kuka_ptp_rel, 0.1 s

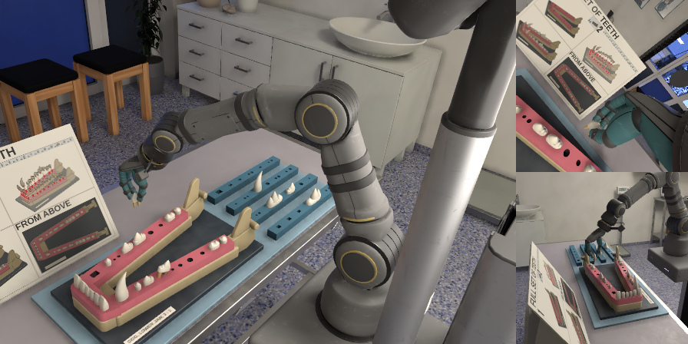R joints -7 19 9 99 -19 27 23, 558 127 989, 0 0 -100, 100 10 0, 8, tips 13 27 104, 20 48 105, 5 46 105. Torso joints 536. Base. Camera -155 629 1608, 51 -67 -54, -77 -63 7

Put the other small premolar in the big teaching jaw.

PTP_REL {A1 -5.22, A2 1.05, A3 -2.45, A4 1.17, A5 -4.01, A6 -1.11, A7 6.90}
GRIP(0.0)
